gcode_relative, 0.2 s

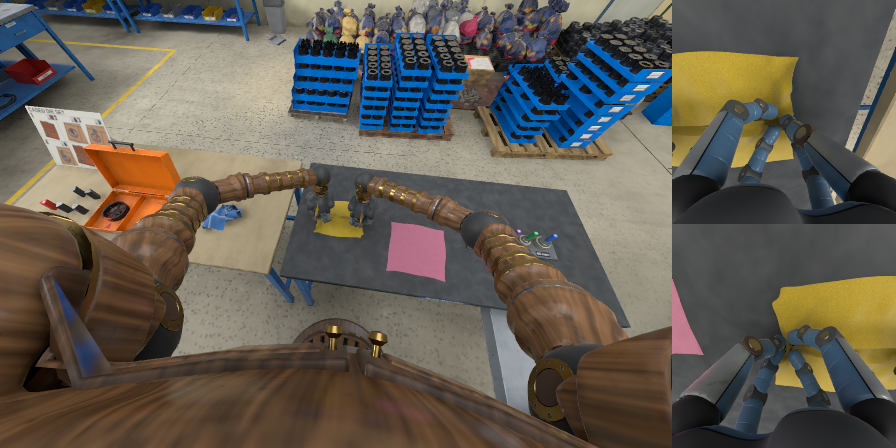R 673 -30 819, 0 -6 -100, 72 69 -4, 13, tips 0 -9 180, 21 -1 179, -1 23 179, -12 1 180. L 677 174 820, 0 6 -100, -70 71 4, 6, tips 0 4 181, 26 0 179, 0 -22 179, -17 -2 181. Base. Camera 103 11 1744, 50 7 -86, 15 -99 0

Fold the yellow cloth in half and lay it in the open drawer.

T1 G91 G1 X0.0 Y0.0 Z0.0 A0.0 B0.0 C0.0 S0.0
T1 M100 (thumb) 0.0 3.3 0.3
T1 M100 (index) -2.6 0.4 0.2
T1 M100 (middle) -0.7 -2.1 0.1
T1 M100 (ring) 3.1 -0.3 1.0
T2 G91 G1 X0.0 Y0.0 Z0.0 A0.0 B0.0 C0.0 S1.2
T2 M100 (thumb) 0.0 2.1 -0.9
T2 M100 (index) -3.0 0.1 0.5
T2 M100 (middle) -0.2 2.5 0.2
T2 M100 (ring) -2.2 0.0 0.1
